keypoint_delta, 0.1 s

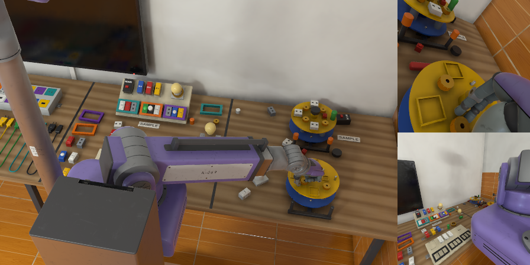R 363 1213 936, -1 100 -1, 84 1 54, 30, tips 15 25 122, 24 70 123, 6 70 123, -8 31 78, -18 32 70. Base. Camera 1312, 0 72 69, 100 0 0

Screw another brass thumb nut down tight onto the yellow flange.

R501499500517500480485500522t500500500i500501500m500500500r500500499l500500501 B500500500
